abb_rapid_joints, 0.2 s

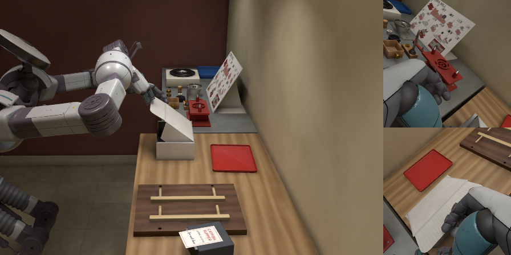R joints 139 27 -75 116 82 -98 165, 659 97 250, 24 66 -71, 46 -72 -52, 28, tips 21 34 153, 30 82 155, 6 83 155. L joints 105 63 -58 137 35 -91 146, 718 224 161, 68 -47 -56, -49 -86 12, 53, tips 21 -22 153, 30 -94 154, 6 -97 154. Torso joints 286. Base. Camera 740 -1707 866, 6 92 -40, 100 -6 3
T_ROB_R: MoveAbsJ [139.3,27.1,-74.9,116.3,82.1,-97.6,164.8], vmax, fine, tool0;
T_ROB_R: g_MoveTo 28.5;
T_ROB_R: Set_thumb [21.2,33.6,153.0];
T_ROB_R: Set_index [30.2,82.4,154.8];
T_ROB_R: Set_middle [5.8,82.5,154.8];
T_ROB_L: MoveAbsJ [104.7,63.0,-58.2,137.1,35.3,-91.1,145.9], vmax, fine, tool0;
T_ROB_L: g_MoveTo 53.4;
T_ROB_L: Set_thumb [21.0,-21.7,152.8];
T_ROB_L: Set_index [29.8,-94.2,154.3];
T_ROB_L: Set_middle [5.7,-96.7,154.3];
Set_torso [286.4];
Set_base [0.0,0.0,0.0];

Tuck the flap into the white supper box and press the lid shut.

T_ROB_R: MoveAbsJ [139.1,27.2,-74.9,116.4,82.0,-97.5,164.7], vmax, fine, tool0;
T_ROB_R: g_MoveTo 29.8;
T_ROB_R: Set_thumb [21.5,33.3,152.8];
T_ROB_R: Set_index [30.1,81.6,154.8];
T_ROB_R: Set_middle [5.9,85.2,155.5];
T_ROB_L: MoveAbsJ [107.4,64.2,-55.1,129.2,48.2,-84.6,133.9], vmax, fine, tool0;
T_ROB_L: g_MoveTo 72.9;
T_ROB_L: Set_thumb [21.0,-10.7,152.9];
T_ROB_L: Set_index [29.8,-105.2,154.3];
T_ROB_L: Set_middle [5.7,-107.7,154.3];
Set_base [-0.1,0.1,0.0];
